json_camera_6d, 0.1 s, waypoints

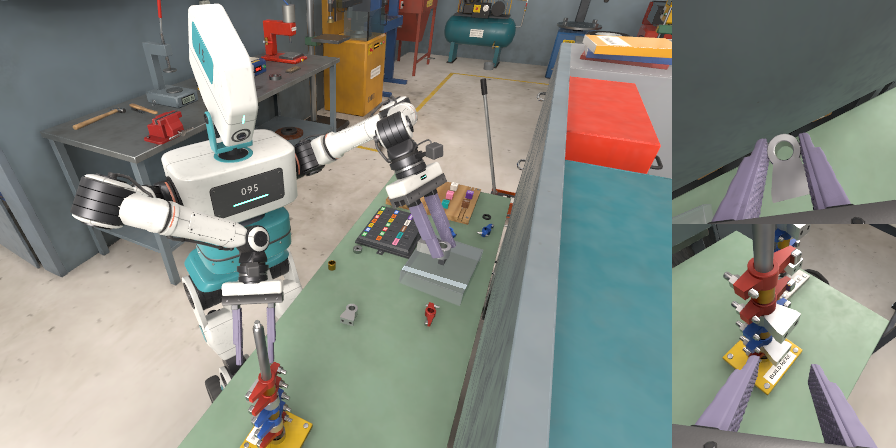R -177 292 867, 4 100 -8, -100 4 -6, 57. L 221 48 821, 41 90 13, -72 40 -57, 35. Base. Camera 917, 0 -82 -58
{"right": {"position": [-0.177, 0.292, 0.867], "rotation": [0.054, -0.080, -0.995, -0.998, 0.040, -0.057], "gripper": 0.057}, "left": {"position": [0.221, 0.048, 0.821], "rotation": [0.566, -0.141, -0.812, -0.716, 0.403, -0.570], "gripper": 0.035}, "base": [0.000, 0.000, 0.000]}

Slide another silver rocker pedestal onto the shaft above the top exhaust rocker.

{"right": {"position": [-0.178, 0.292, 0.867], "rotation": [0.054, -0.080, -0.995, -0.998, 0.040, -0.058], "gripper": 0.057}, "left": {"position": [0.220, 0.048, 0.820], "rotation": [0.566, -0.139, -0.812, -0.715, 0.407, -0.568], "gripper": 0.000}, "base": [0.000, 0.000, -0.160]}
